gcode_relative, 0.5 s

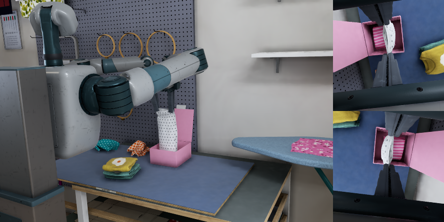R 763 -55 320, 14 10 -99, 99 -1 14, 2. L 764 36 320, 14 -10 -98, -99 -1 -14, 2. Base. Camera -728 -898 657, 85 50 -20, 50 -87 -4

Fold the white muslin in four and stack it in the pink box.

T1 G91 G1 X0.0 Y-0.4 Z-22.3 A0.0 B0.0 C0.0 S0.0
T2 G91 G1 X-0.1 Y-0.7 Z-22.4 A0.0 B0.0 C0.0 S0.0
